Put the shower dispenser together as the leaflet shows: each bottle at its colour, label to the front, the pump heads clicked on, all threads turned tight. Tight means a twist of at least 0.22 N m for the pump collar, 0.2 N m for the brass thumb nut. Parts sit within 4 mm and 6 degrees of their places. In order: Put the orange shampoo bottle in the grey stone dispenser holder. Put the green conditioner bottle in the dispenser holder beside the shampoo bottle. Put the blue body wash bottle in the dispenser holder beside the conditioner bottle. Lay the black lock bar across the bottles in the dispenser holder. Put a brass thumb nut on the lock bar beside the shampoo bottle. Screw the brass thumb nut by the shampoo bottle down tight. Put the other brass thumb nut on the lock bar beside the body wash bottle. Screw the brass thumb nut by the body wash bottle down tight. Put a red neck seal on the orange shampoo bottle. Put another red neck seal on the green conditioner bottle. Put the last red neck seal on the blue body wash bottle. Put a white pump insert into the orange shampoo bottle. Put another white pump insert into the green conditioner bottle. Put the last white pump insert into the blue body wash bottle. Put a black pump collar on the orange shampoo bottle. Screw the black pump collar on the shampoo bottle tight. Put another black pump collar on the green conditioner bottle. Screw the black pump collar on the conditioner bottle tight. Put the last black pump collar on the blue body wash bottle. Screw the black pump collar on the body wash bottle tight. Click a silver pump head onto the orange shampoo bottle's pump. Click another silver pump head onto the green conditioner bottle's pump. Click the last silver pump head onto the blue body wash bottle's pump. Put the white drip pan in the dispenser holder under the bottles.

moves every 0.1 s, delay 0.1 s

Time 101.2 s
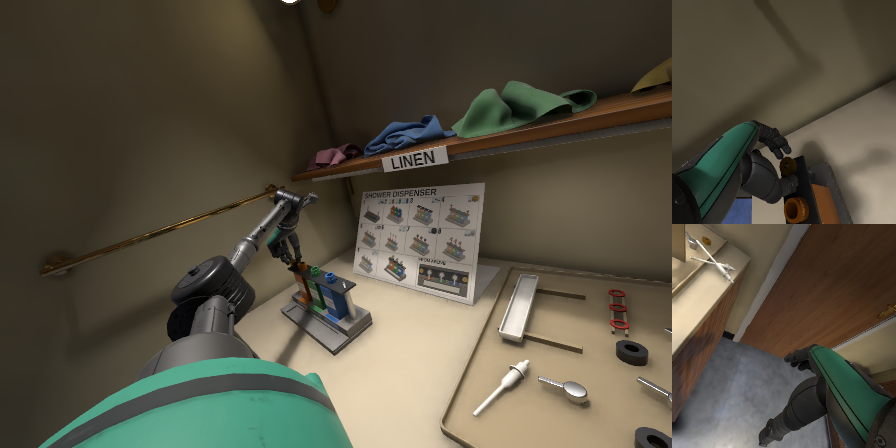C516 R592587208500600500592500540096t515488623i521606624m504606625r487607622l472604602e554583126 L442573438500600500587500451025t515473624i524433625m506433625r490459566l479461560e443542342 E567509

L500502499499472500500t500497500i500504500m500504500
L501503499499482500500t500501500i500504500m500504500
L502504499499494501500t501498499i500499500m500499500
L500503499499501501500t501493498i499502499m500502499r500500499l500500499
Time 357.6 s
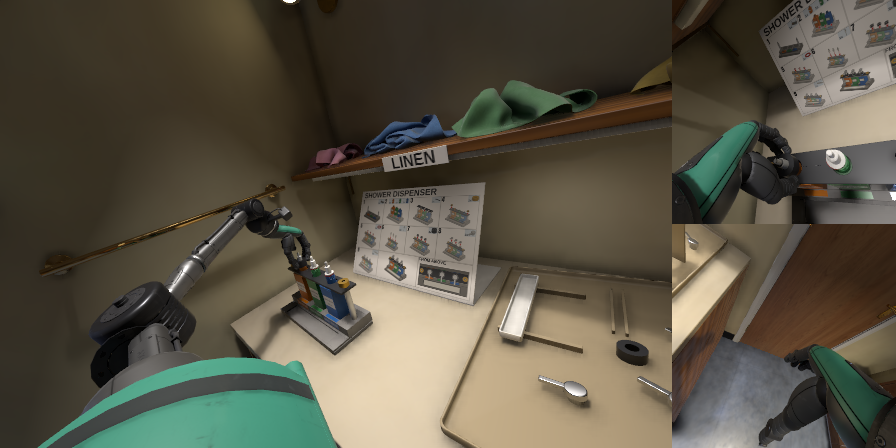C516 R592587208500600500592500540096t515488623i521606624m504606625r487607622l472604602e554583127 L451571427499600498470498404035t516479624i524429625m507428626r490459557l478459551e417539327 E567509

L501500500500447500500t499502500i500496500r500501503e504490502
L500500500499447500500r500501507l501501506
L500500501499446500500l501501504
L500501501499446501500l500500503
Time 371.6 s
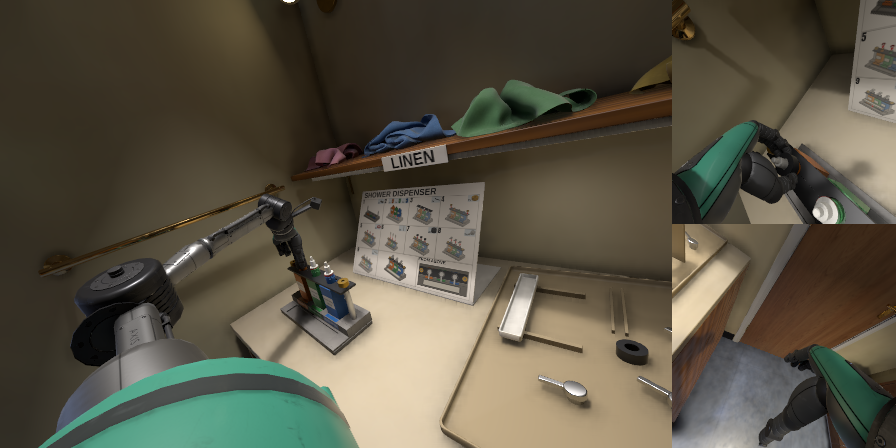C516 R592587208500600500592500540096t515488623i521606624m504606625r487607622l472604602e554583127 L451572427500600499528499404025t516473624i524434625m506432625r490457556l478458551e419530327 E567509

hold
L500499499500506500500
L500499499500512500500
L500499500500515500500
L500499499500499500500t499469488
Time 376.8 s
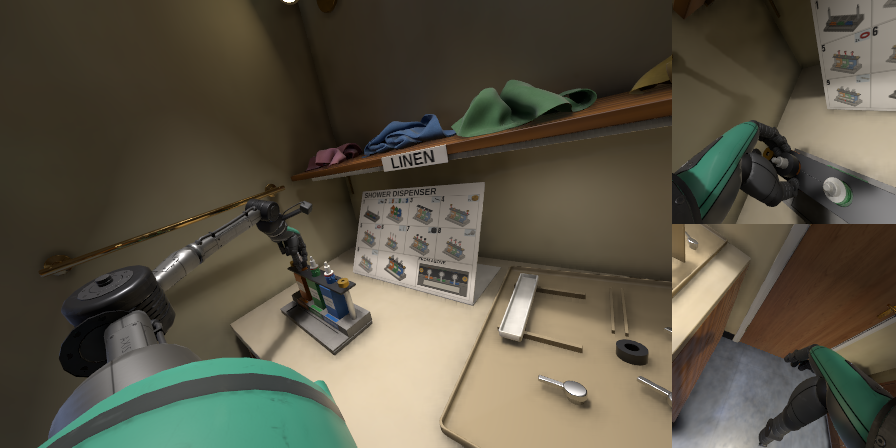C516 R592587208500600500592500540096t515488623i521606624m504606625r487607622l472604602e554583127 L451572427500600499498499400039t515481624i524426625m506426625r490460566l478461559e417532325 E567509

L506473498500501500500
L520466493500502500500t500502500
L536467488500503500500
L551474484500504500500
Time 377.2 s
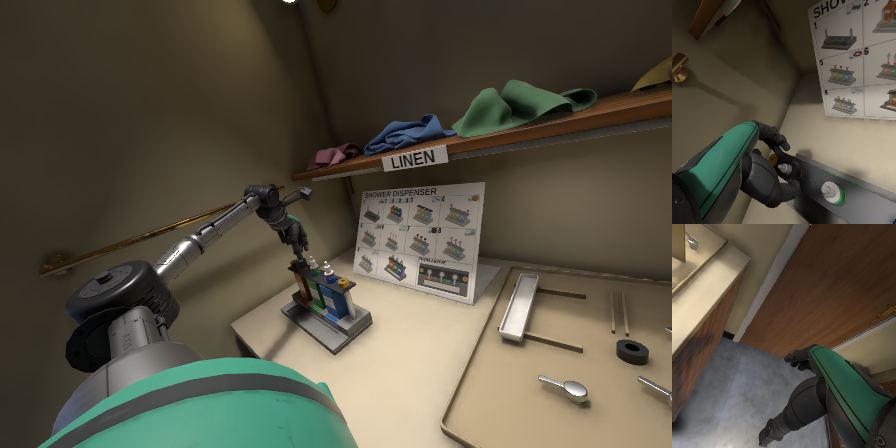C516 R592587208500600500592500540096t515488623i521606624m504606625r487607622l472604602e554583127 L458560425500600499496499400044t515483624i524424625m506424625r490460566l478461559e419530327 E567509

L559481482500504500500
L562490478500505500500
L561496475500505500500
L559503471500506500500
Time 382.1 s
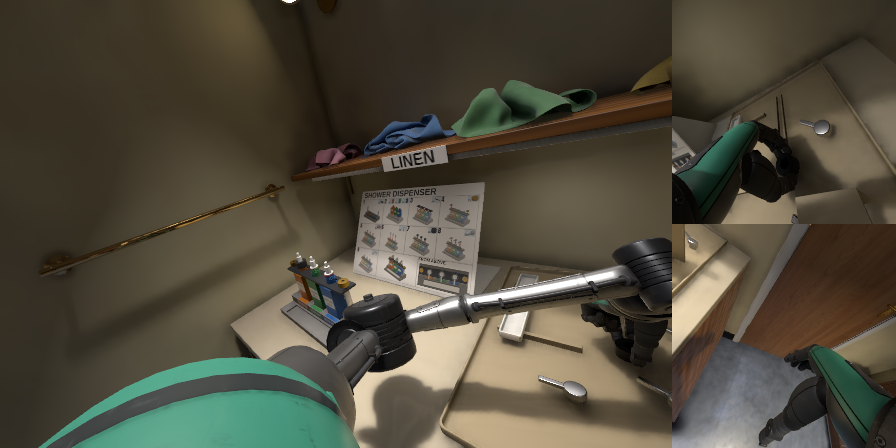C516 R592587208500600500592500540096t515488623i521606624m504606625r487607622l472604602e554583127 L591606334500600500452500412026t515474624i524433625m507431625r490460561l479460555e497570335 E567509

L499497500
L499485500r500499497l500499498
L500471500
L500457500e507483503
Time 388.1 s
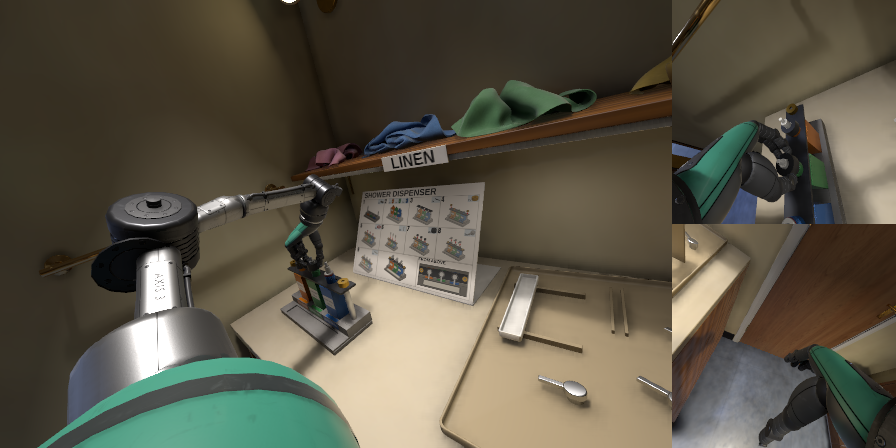C516 R592587208500600500592500540096t515488623i521606624m504606625r487607622l472604602e554583127 L463569413500600501587500451026t515473624i524433625m506431625r490457556l478458551e435511331 E567509

L500500500
L499500501
hold
L499500500
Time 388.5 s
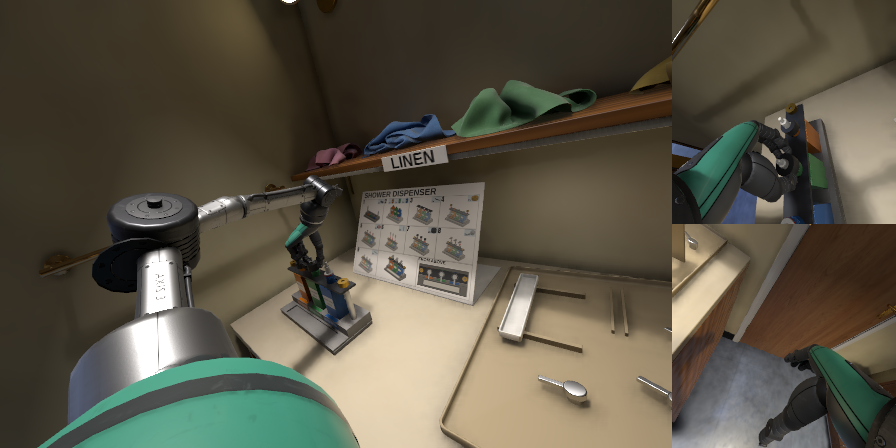C516 R592587208500600500592500540096t515488623i521606624m504606625r487607622l472604602e554583127 L463569413500600501587500451026t515474624i524433625m506432625r490457556l478458551e435511331 E567509

hold
hold
L499500500500521500500
L499500500501542500500
L499500500501553499500
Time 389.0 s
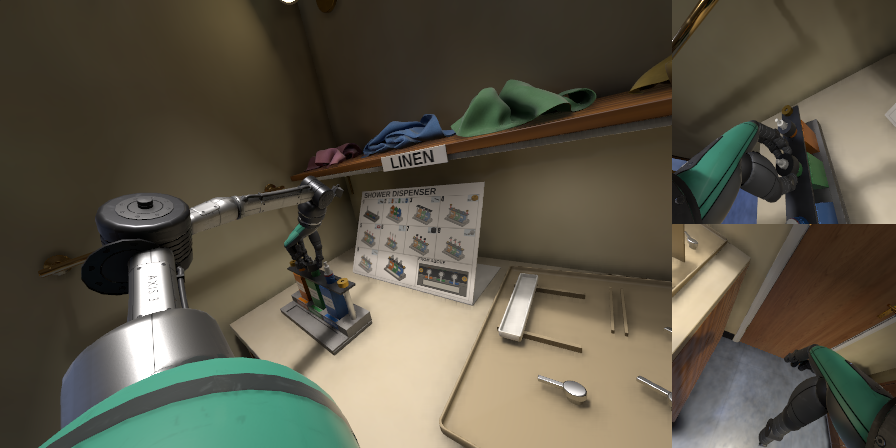C516 R592587208500600500592500540096t515488623i521606624m504606625r487607622l472604602e554583127 L462569413500600500571500430026t515474624i524433625m506432625r490457556l478458551e430510326 E567509

L499500500501554499500
L500499501501555500500
L500499501502555500500
L500499501502554500500
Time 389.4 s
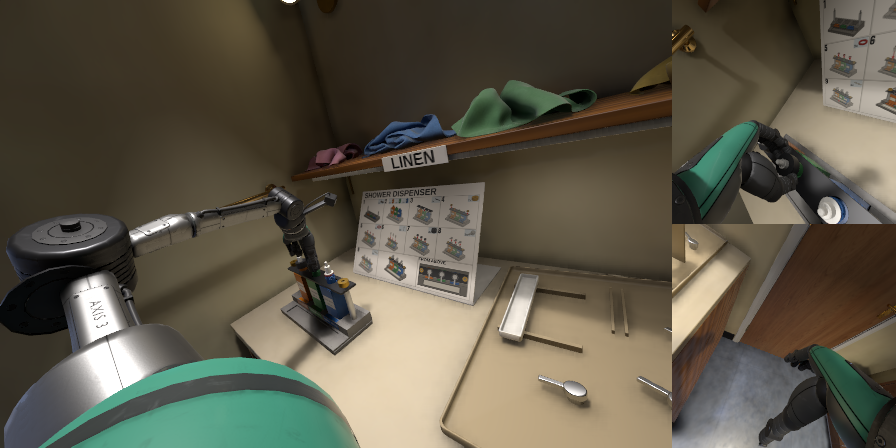C516 R592587208500600500592500540096t515488623i521606624m504606625r487607622l472604602e554583127 L462569413500600500504500400026t516474624i524433625m506432625r490457556l478458551e417513317 E567509

L500498501501553499500
L500498501501552499500
L500497502502552499500
L500497502502553499500
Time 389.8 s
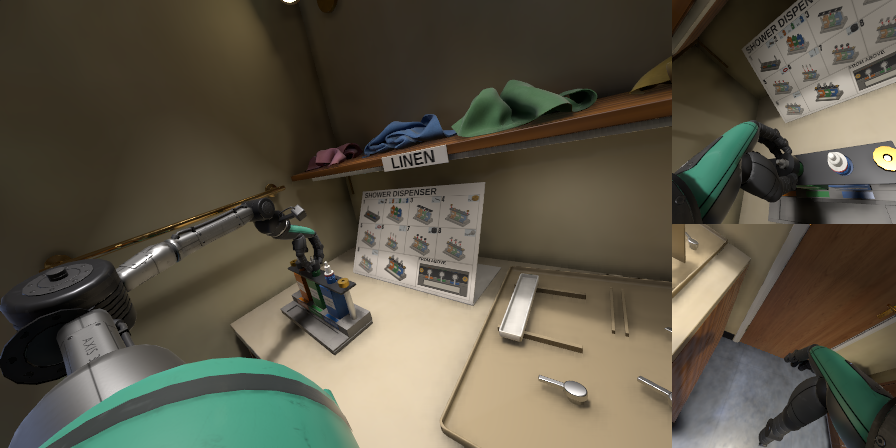C516 R592587208500600500592500540096t515488623i521606624m504606625r487607622l472604602e554583127 L462570413499600500437499422026t516474624i524433625m506432625r490457556l478458551e412528319 E567509

L500497502501554499500
L501497502501555499500
L501496502502554499500t499485496i498507499m501506499
L501497501501541499500t499493498i499503499m500502499
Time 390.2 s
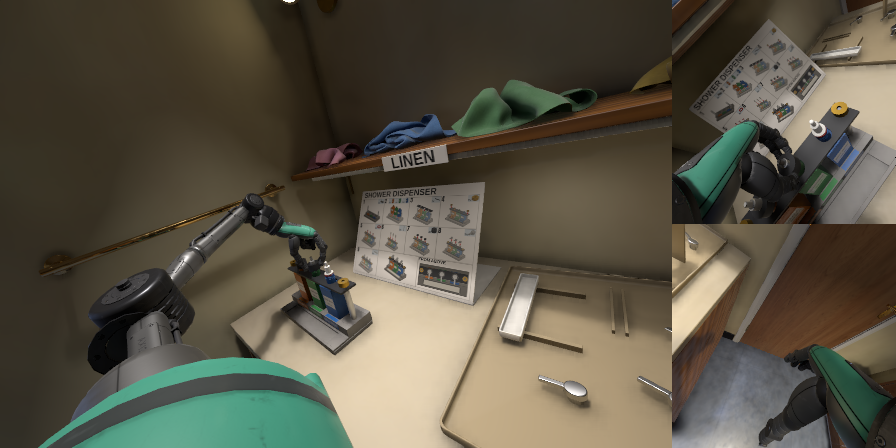C516 R592587208500600500592500540096t515488623i521606624m504606625r487607622l472604602e554583127 L462570413499600501401500486027t519474624i524432626m506433625r490457556l478458551e425537333 E567509

L501498500500522499500t499500500i500501500m500499500
L501497500500493500500t498501500i500500499m499498500
L500497499500468500500t498501500i500499500m500497500
L500499498499452499500t498501500i500497500m500497500
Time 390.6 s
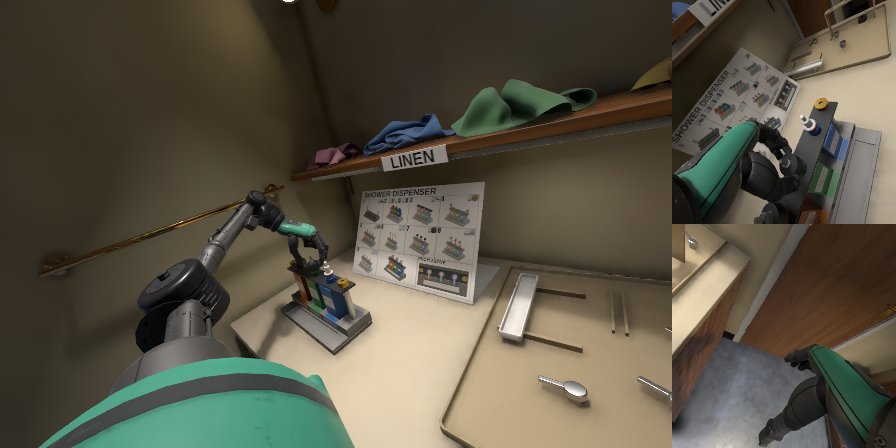C516 R592587208500600500592500540096t515488623i521606624m504606625r487607622l472604602e554583127 L462569413499600501403500476032t517477625i524430625m506430625r490457556l478458551e425537333 E567509

L500500498499446499500t499504500i500495500m500495500
L501501499499444499500t499504500r500500503l500501501
L501500499499445499500r500501504l501502505
L501500499500447499500t499501500r500502507
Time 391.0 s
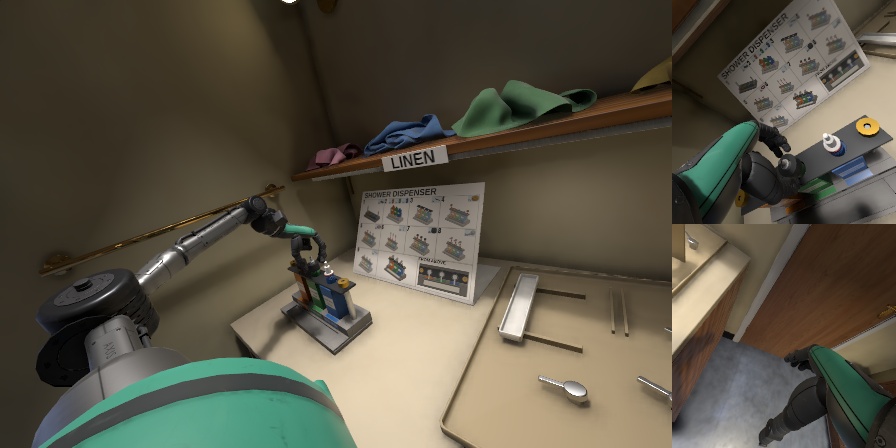C516 R592587208500600500592500540096t515488623i521606624m504606625r487607622l472604602e554583127 L462570413500600500439500421040t516481625i524426625m506426625r490457558l478460552e412526319 E567509

L501500499500449500500m501500500
L501501500500449500500r500500503l500500504
L501500500499447500500r500500502l500500504
L500500500499444500500t499500500r500500502l501501502
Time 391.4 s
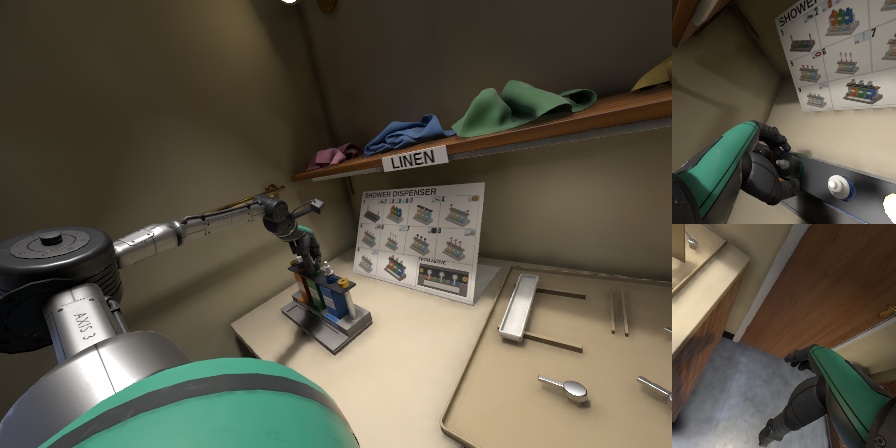C516 R592587208500600500592500540096t515488623i521606624m504606625r487607622l472604602e554583127 L462569413500600500515500401040t516481625i524426625m507426625r490459564l478461559e419510317 E567509

L500500501500442500500l501500501
L499501501500442500500r500501501
L499501501499442500500r500501501l500500501
L499501500499442500500
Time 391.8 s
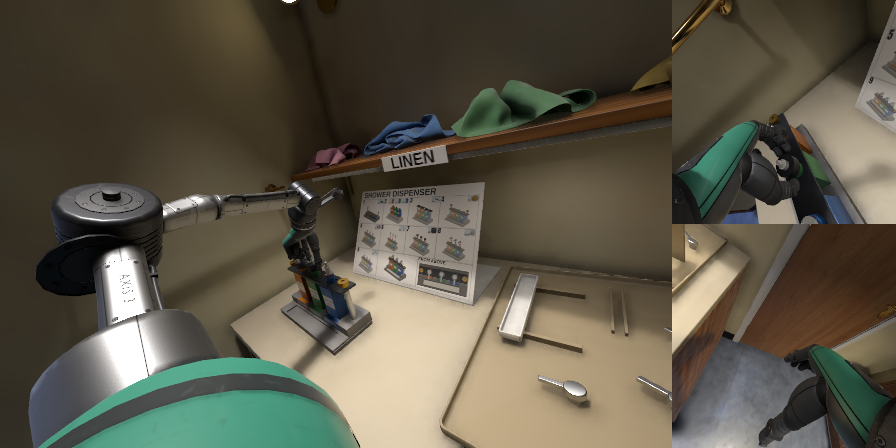C516 R592587208500600500592500540096t515488623i521606624m504606625r487607622l472604602e554583127 L462569413501600501575500434040t515481625i524426625m507426625r490460566l479461559e433506326 E567509

L500501500498442500500
L499501499498443500500t500496500i499503500m500503500
L498501499498450499500t500494500i499508500m500505500
L498501499498457499500t500494500i500505500m500505500
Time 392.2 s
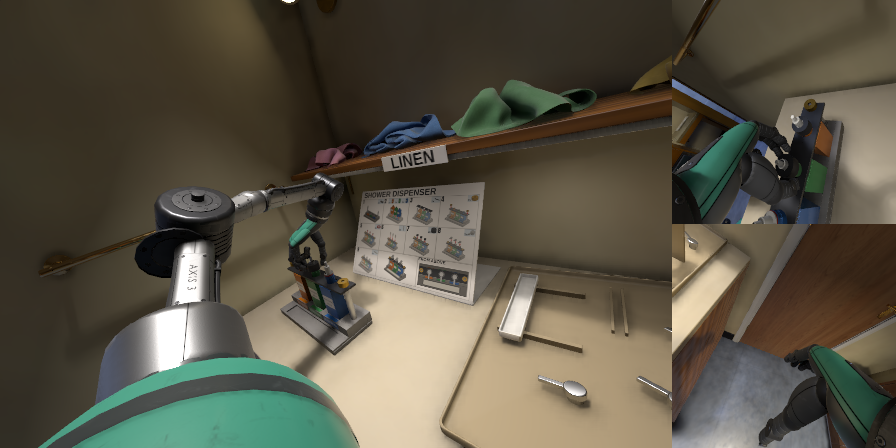C516 R592587208500600500592500540096t515488623i521606624m504606625r487607622l472604602e554583127 L462569413500600501600500505034t515478625i523429625m507428625r490460566l479461560e449515338 E567509

L499500499499463500500t500494500i500505500m500505500
L499501499499478500500t500499500i500504500m500505500
L500501500500494500500t501495499i500501500m500501500
Lt502488497i499503499m499503498r500500498l500499498
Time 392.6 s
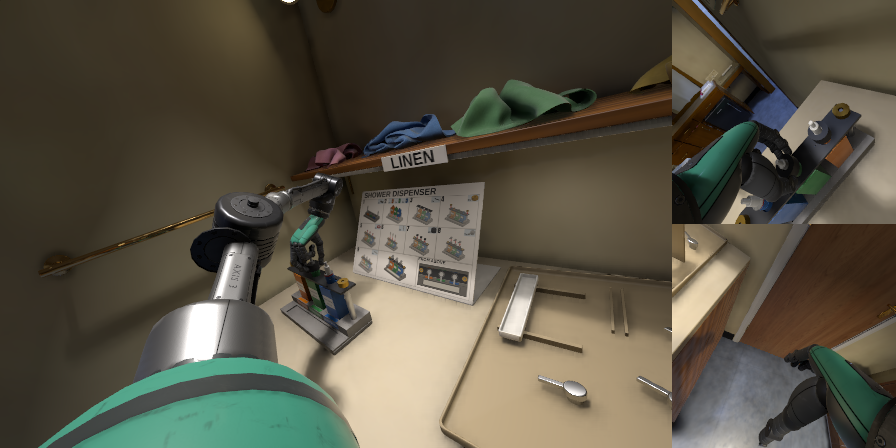C516 R592587208500600500592500540096t515488623i521606624m504606625r487607622l472604602e554583127 L462569413500600501593499537029t514476625i524433626m507432626r490460566l479461560e459520342 E567509

Lt503482495i499506498m499506497r500500497l501500497
Lt503482495i499508498m499508497r500500497l501500497
Lt503482495i499509498m500508498r500500497l501499497
Lr500500497l501499497
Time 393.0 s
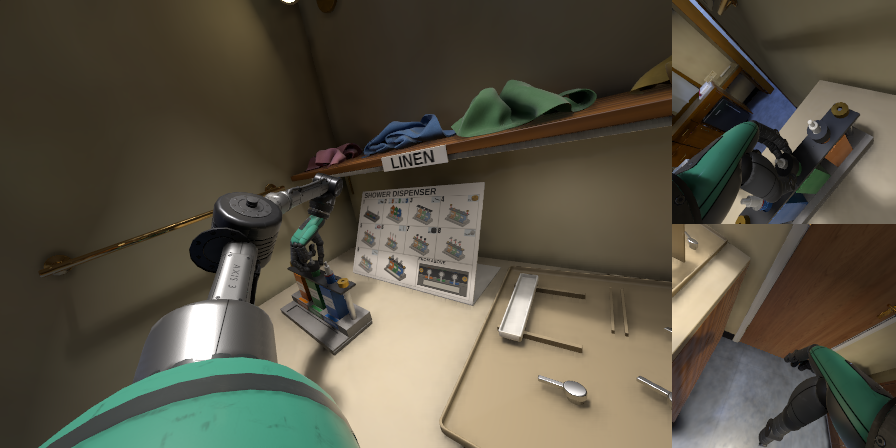C516 R592587208500600500592500540096t515488623i521606624m504606625r487607622l472604602e554583127 L463569413500600501593499536026t514474624i524433625m506432625r490460562l479461556e458520342 E567509

L499500500500508500500r500500497e495491496
L500500500500523500500r500499497l500500498e485477488
L500500499500535500500e474471482
L500500499501544500500t501483495m500508497r500499497l500500498
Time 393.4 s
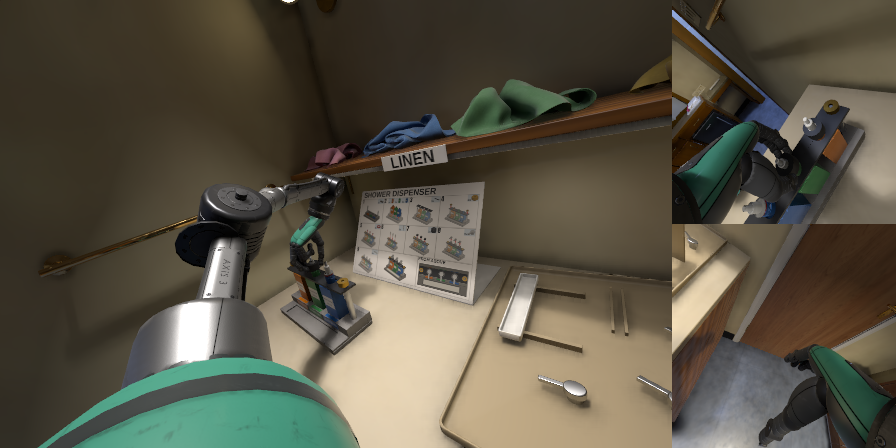C516 R592587208500600500592500540096t515488623i521606624m504606625r487607622l472604602e554583127 L462569413500600500600500502026t516474624i524433625m506433625r490459559l479460553e453513338 E567509

L500500500501551500500e460475474
L500500500501553499500
L500499499501552500500r500499499l500499499
L500499500501552500500
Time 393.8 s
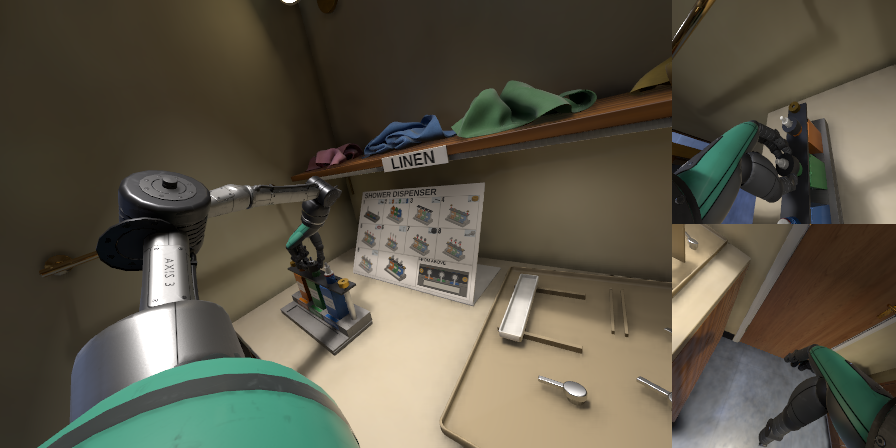C516 R592587208500600500592500540096t515488623i521606624m504606625r487607622l472604602e554583127 L462570413500600501576500435026t516474624i524433625m506433625r490458557l478459552e437505327 E567509

L500499500501554500500
L500499500501555499500r499499499l500499499
L500499500501556499500
L500498501501555500500
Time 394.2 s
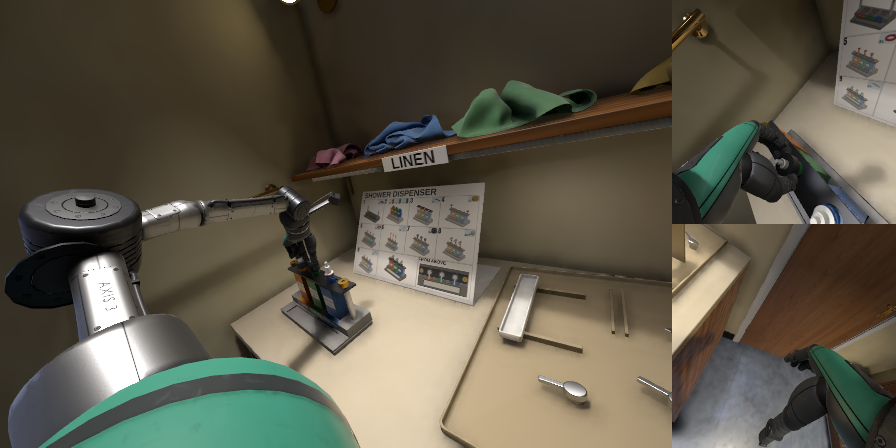C516 R592587208500600500592500540096t515488623i521606624m504606625r487607622l472604602e554583127 L462570413500600500518500402026t516474624i524433625m506433625r490458556l478458551e421507317 E567509

L501498501501553500500
L500497501501551499500
L500497501501551499500
L500497501502552499500
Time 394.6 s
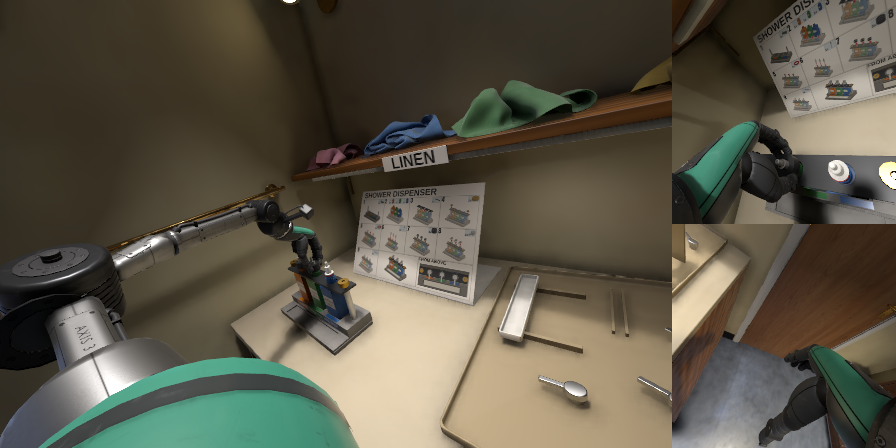C516 R592587208500600500592500540096t515488623i521606624m504606625r487607622l472604602e554583127 L462570413500600500449500414026t516474624i524433625m506433625r490457556l478458551e412523317 E567509

L500496501502554500500t499482496m500507498r500499500
L500496502501555500500
L500496502501555500500
L501496502501552499500t498486496i499507498m500505498
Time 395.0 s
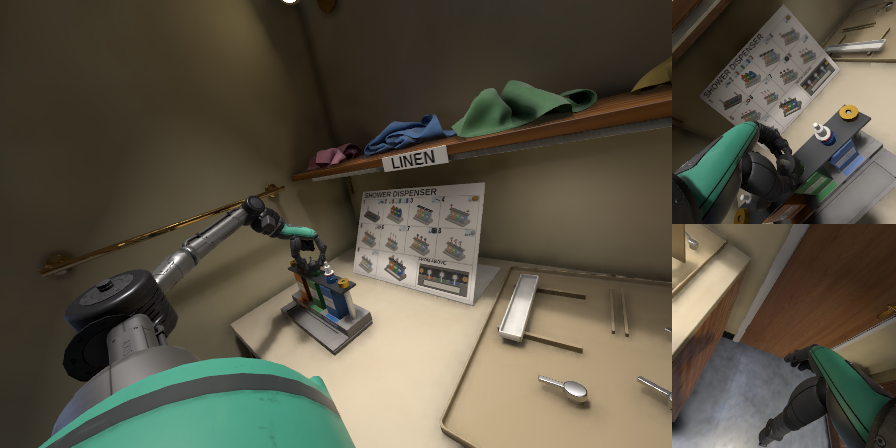C516 R592587208500600500592500540096t515488623i521606624m504606625r487607622l472604602e554583127 L462571413499600501404500472026t517474625i524433626m506433625r490457556l478458551e421535329 E567509

L501497501500536499500t499495499i499502500m500501500
Lt498501500i499500500m500499500
L500497499499487501500t498501500i500499500m500498500
L500498499499464500500t498501499i500499499m500497500
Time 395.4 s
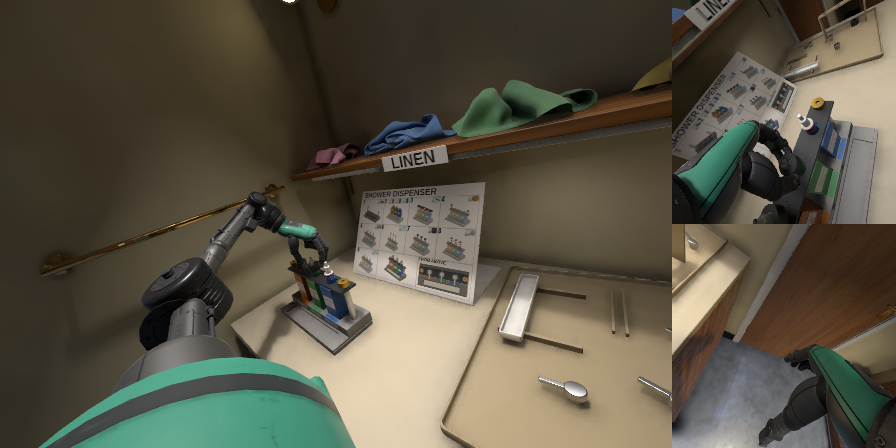C516 R592587208500600500592500540096t515488623i521606624m504606625r487607622l472604602e554583127 L462570414500600501400500497030t518478625i524432626m506433625r490457556l478458551e428537335 E567509

L499499497498449499500t498501499i500498499m500496500e452478458
L500500497498443499500t499504499i500494500m500494500r500501501l500501501
L501500498498443499500t499504500r500500503l501503503
L501500499499445499500r500501505l500501504
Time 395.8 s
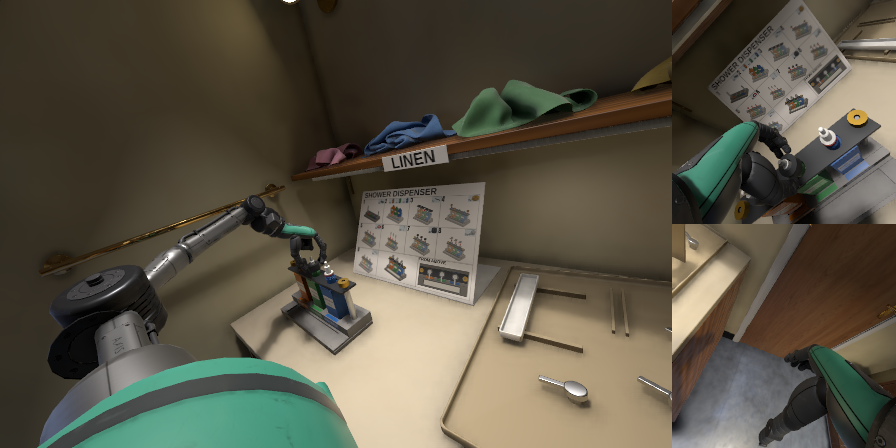C516 R592587208500600500592500540096t515488623i521606624m504606625r487607622l472604602e554583127 L462570413500600500435500424040t516481624i524426626m506426625r490457558l478460553e413527321 E567509

L500500500500448500500t499500500r500503505l501501503
L500501500500450500500r500502505l501501505
L501501500499450500500t500499500r500501504l501501504
L501500500499448500500l500500504
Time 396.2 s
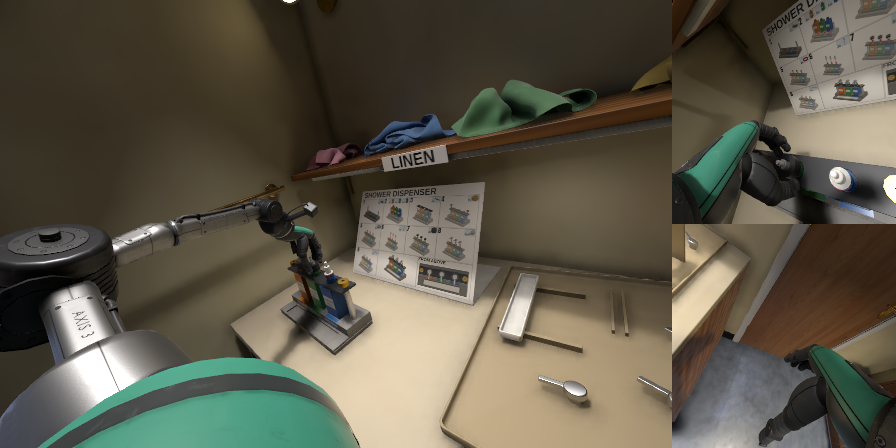C516 R592587208500600500592500540096t515488623i521606624m504606625r487607622l472604602e554583127 L462570413500600500491500400040t515481624i524426626m506426625r490460564l479461557e419508315 E567509

L500500500499445500500r500500502
L500500500500443500500e546478518
L499500500500441500500r500500501
L500501500499440500500
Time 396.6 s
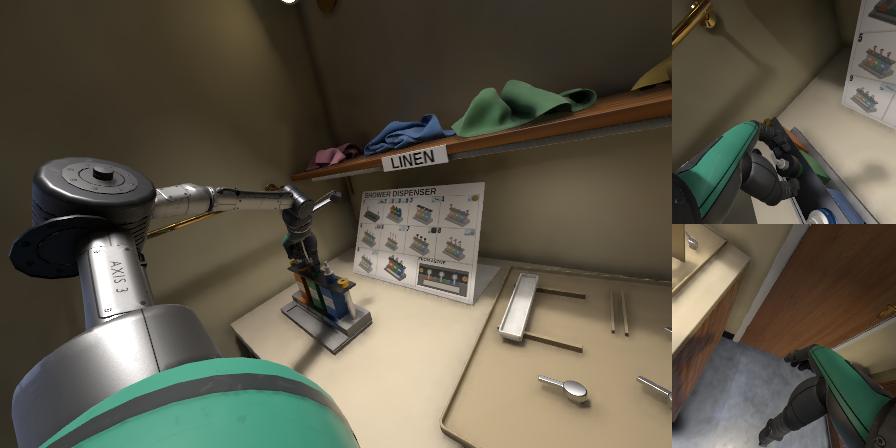C516 R592587208500600500592500540096t515488623i521606624m504606625r487607622l472604602e554583127 L462570413501600501563500423040t515481624i524426626m506426625r490460566l478461559e436498321 E567509

L499501500498440500500
L499501500498441500500e546520533
L499501500498442500500t500498500i500503500m500502500
L500500500498447500500t500495500i500506500m500505500
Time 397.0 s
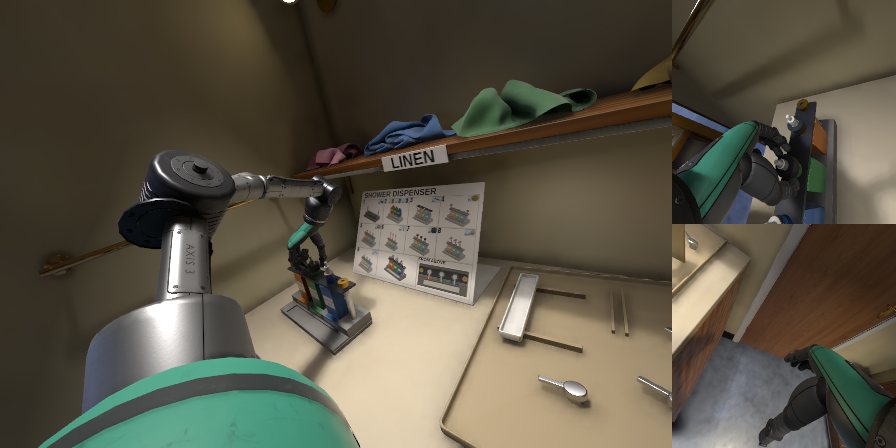C516 R592587208500600500592500540096t515488623i521606624m504606625r487607622l472604602e554583127 L462569413500600501600500494039t515480624i524426626m506426625r490460566l478461560e454505334 E567509

L499501499498452499500t500495500i500506500
L498500499499461499500t500495500i500506500m500505500
L498501499499478500500t500496500i500505500m500505500
L499500500500494500500t500499500i500502500m500502500
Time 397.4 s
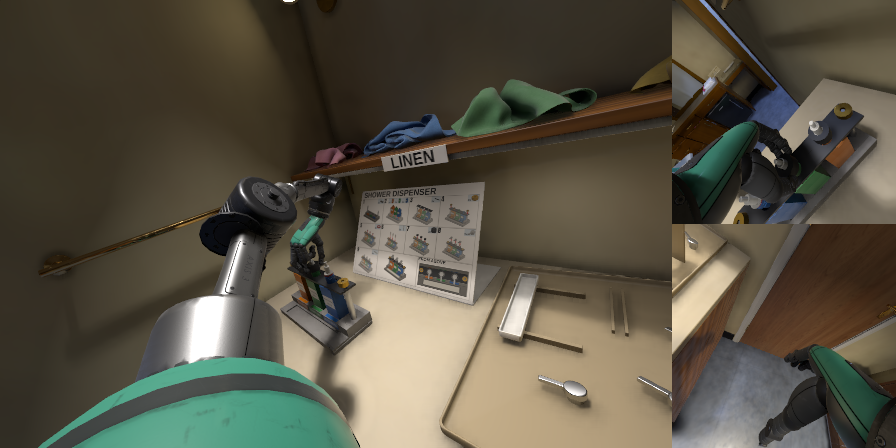C516 R592587208500600500592500540096t515488623i521606624m504606625r487607622l472604602e554583127 L462570413500600501589500545029t515476625i524433626m506432626r490460566l478461560e466518341 E567509

L500500500500502500500t501493498i499503499m500502499r500500499l501500499
L500500500t502486496i499506498m500505498r500500497l501500497
Lt502481495i499508497m500507497
Lt501483496r500500497l501500497
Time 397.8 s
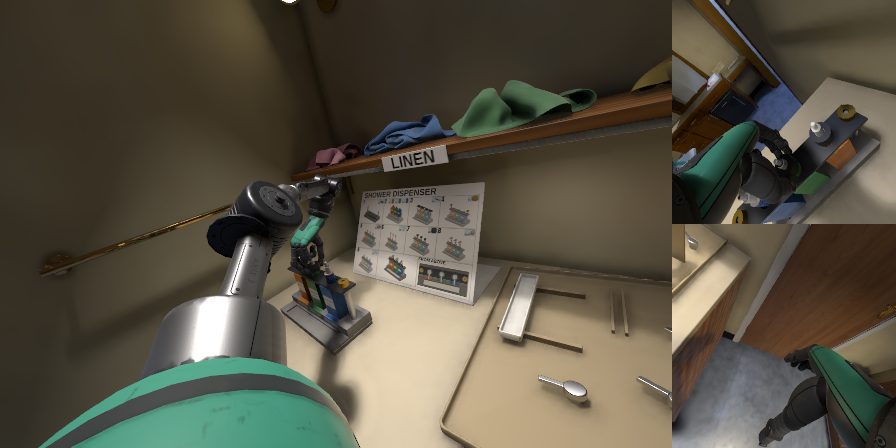C516 R592587208500600500592500540096t515488623i521606624m504606625r487607622l472604602e554583127 L462570413500600501590500544026t515475624i524434625m506432625r490460563l479461557e466518341 E567509

Lt501483496i499509498m500508498r500500497l501500498
L500499500500511500500l501500498e494486494
L500499500500527500500m499508497r500500497l500500498
L500499499501541499500e470462478
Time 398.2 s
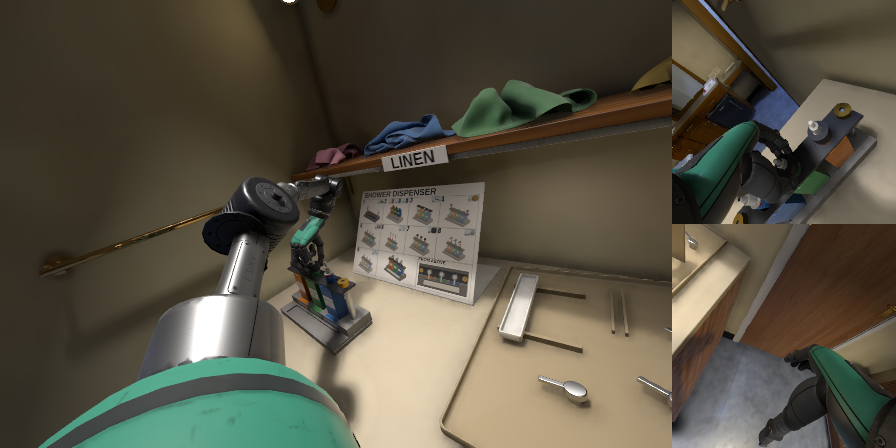C516 R592587208500600500592500540096t515488623i521606624m504606625r487607622l472604602e554583127 L462570413500600500596500529026t515474624i524434626m506432625r490460560l479461555e463513339 E567509

L500499499501549499500r500499497l500500498
L500499499501554500500
L501499499501556500500e459475470
L501499499501556500500m500507498r500499498l500499499
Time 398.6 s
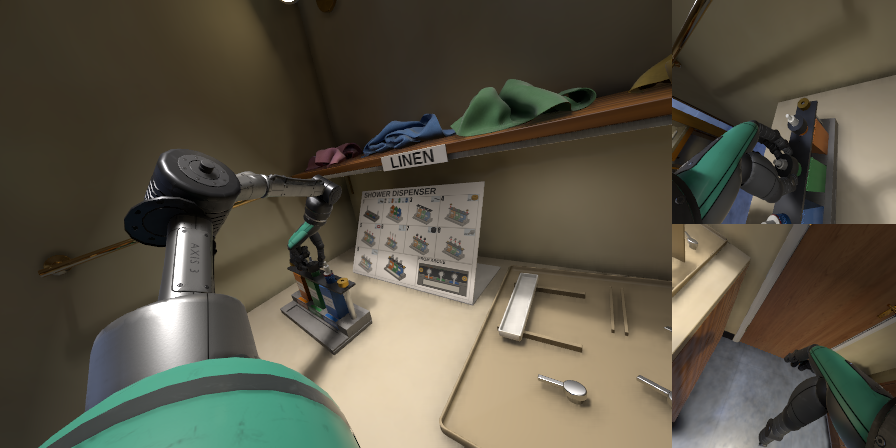C516 R592587208500600500592500540096t515488623i521606624m504606625r487607622l472604602e554583127 L462570413500600500591500458026t516475624i524434626m506433625r490459558l479461553e447500328 E567509

L500499499501556500500
L500499500501556500500e457499473
L500498500501556499500r499498499l500499499
L500498500502555499500
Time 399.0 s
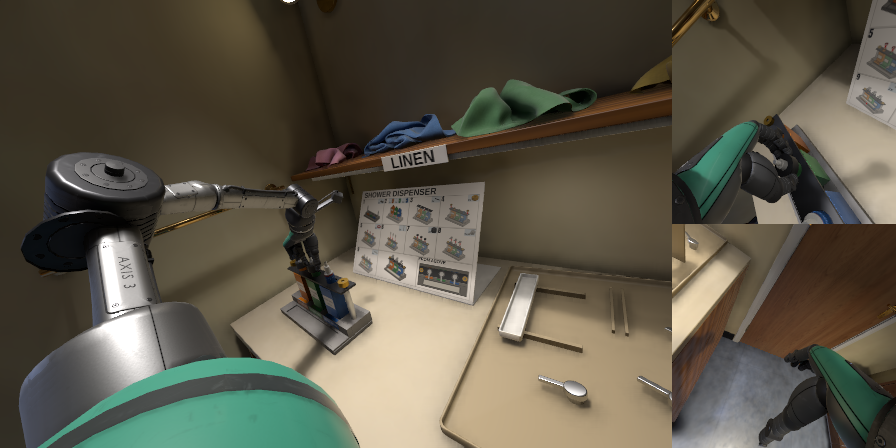C516 R592587208500600500592500540096t515488623i521606624m504606625r487607622l472604602e554583127 L462570413500600500525500403026t516474624i524434626m506433625r490457556l478459551e430499318 E567509

L500498500502553499500
L500497501502550500500
L500496501501549500500
L500496501501549500500
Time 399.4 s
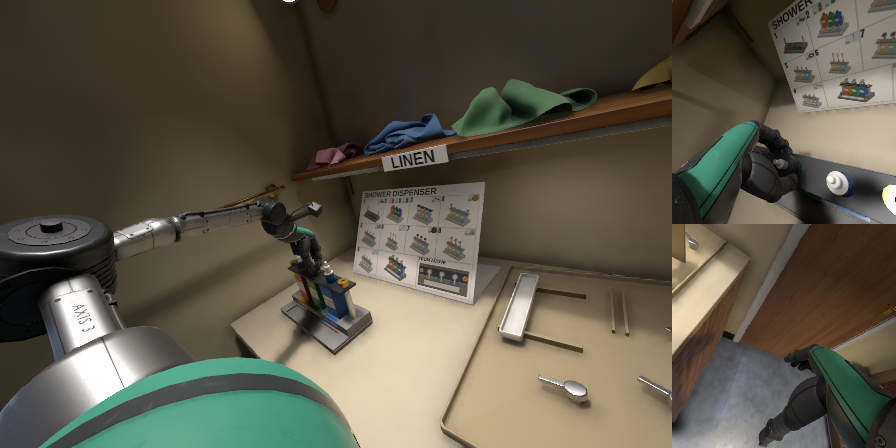C516 R592587208500600500592500540096t515488623i521606624m504606625r487607622l472604602e554583127 L462571413500600500465500406026t516475624i524434626m506433625r490457556l478459551e415515316 E567509

L499496501501551499500
L499495502501553499500
L500495502501555499500t498482495l500499500
L500495502502556500500
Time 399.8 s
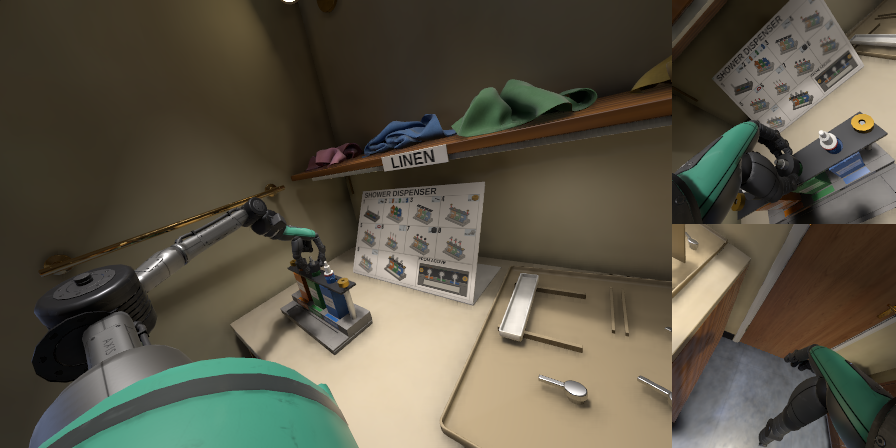C516 R592587208500600500592500540096t515488623i521606624m504606625r487607622l472604602e554583127 L462571413499600500412500453026t518475625i525434626m506434625r490457556l478458551e416532325 E567509

L500495501501547499500t498491498i499504499m500503499
L500496501500528499500t499500500i499500500m500499500l500501500
L500496500499500500500t499501500i500499500
L500497500499470500500t498501500i500498500m500497500
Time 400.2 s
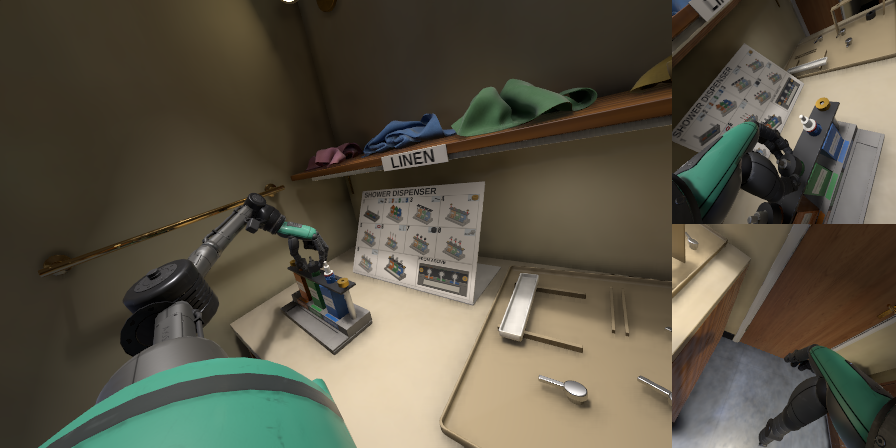C516 R592587208500600500592500540096t515488623i521606624m504606625r487607622l472604602e554583127 L462570413500600501400500492030t519478625i524433626m506433625r489457556l477459551e426536334 E567509

L499499499499451500500t499500499i500498499m500497500
L499500498499443499500t500501500i500497500m500497500
L500500498499443499500t499504500i500493500m500495500r500502504l501501503e479461465
L501500499499446499500r500501503
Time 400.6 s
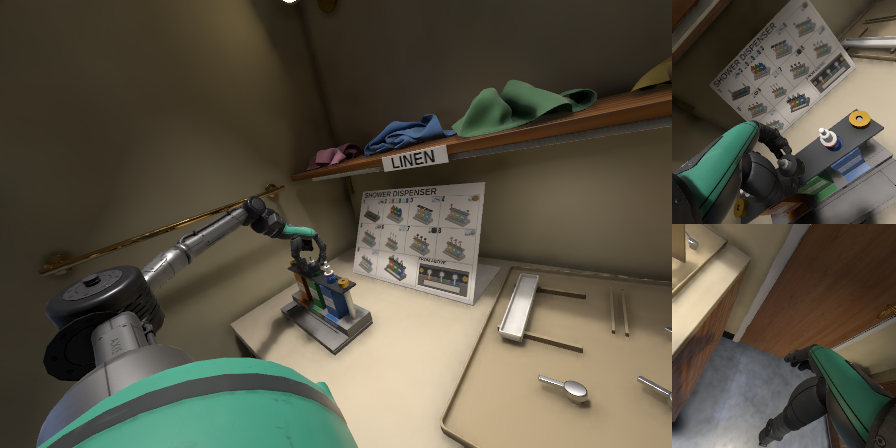C516 R592587208500600500592500540096t515488623i521606624m504606625r487607622l472604602e554583127 L462570413500600501431500428036t517480625i524429626m506429625r489457557l477459552e413526320 E567509

L501501499499449500500t498501500m500497500r500502507l501502504
L500501500499449500500i499499500r500500504l501501505
L500501500499449500500r500500504l501500503
L500501500499447500500r500500502l501499503
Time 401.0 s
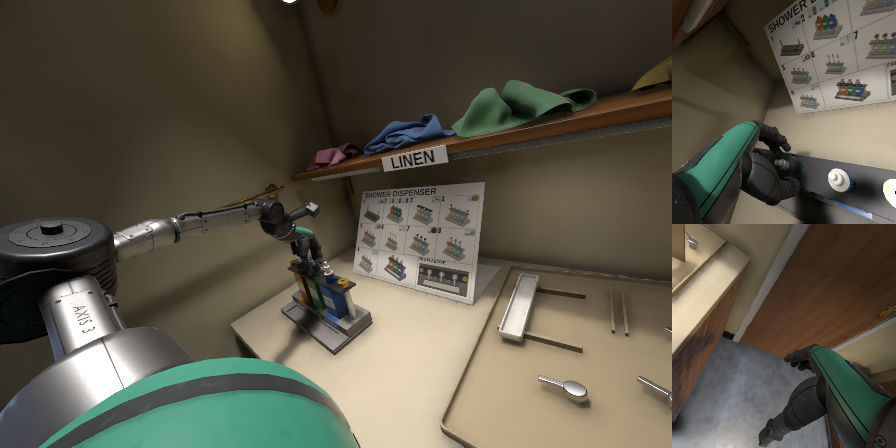C516 R592587208500600500592500540096t515488623i521606624m504606625r487607622l472604602e554583127 L462570413500600500494500400040t515481625i524425626m506426625r490459563l478461557e421506315 E567509

L500501500499445500500r500500502l501500502e540476514
L500500501500443500500l500500502e538490522
L500500501500442500500r500501501
L499500500499441501500
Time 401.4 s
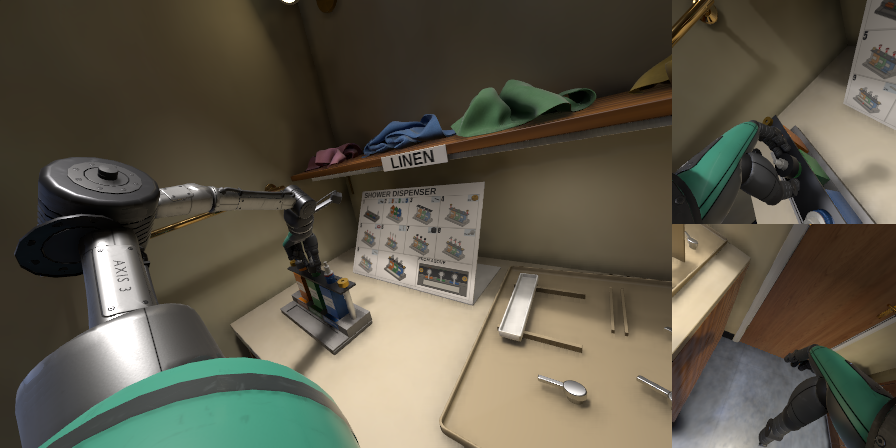C516 R592587208500600500592500540096t515488623i521606624m504606625r487607622l472604602e554583127 L463570413501600501566500425040t515481625i523425626m506426625r490459565l478461559e436499322 E567509

L499501500498442500500r500501501
L499501500498444500500e544519530
L499501499498446500500t500498500i500502500m500501500
L500500499499450500500t500494500i500506500m500505500
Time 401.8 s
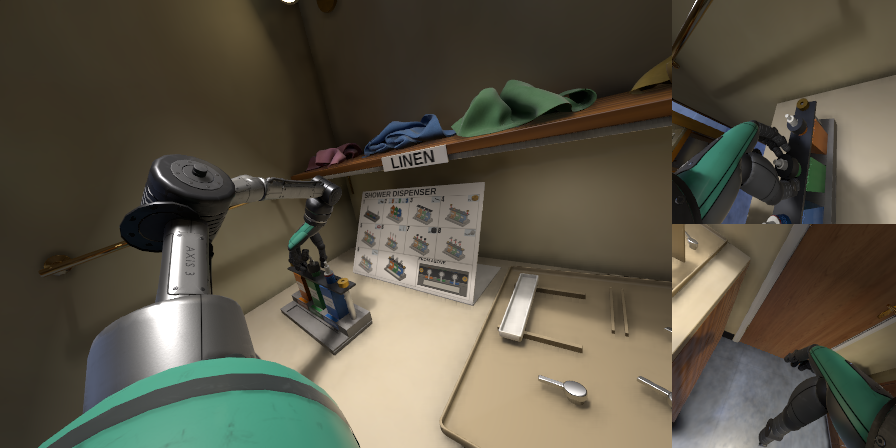C516 R592587208500600500592500540096t515488623i521606624m504606625r487607622l472604602e554583127 L462570413500600501600500502038t515480625i523426626m506427625r490460566l478461560e453506334 E567509

L499500500499455500500i500506500e536531522
L498500500499460499500t500494500i500506500m500505500
L499500500499475499500t500494500i500506500m500505500
L499501499499492500500t500498500i500502500m500501500
